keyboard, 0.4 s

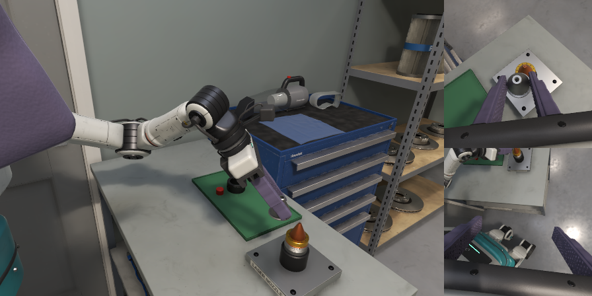R -81 -1 115, 12 90 41, 50 30 -81, 128. L 136 369 506, 60 80 0, 1 0 -100, 40. Base. Camera 533, 2 43 90, 100 -4 0

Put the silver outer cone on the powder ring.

L> d9 s4 x10
